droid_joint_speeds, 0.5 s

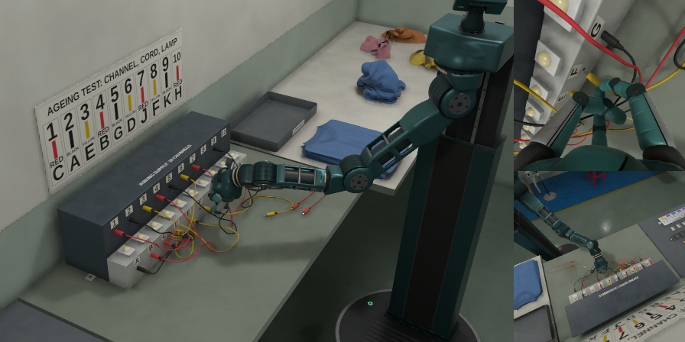R joints 49 39 61 137 46 47, 437 -547 844, 7 -45 -89, -14 88 -45, 13, tips 0 29 106, 8 4 150, -6 3 149. Torso joints 617. Base. Camera 1710 464 2009, -70 -47 -53, -57 82 3

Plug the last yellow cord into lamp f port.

[0.02, 0.08, -0.20, -0.07, -0.10, 0.10, 1.00, 0.000, 0.000, 0.000, 0.000, 0.000, 0.000, 0.000, 0.000, 0.000, 0.000, 0.000, 0.000, 0.000]
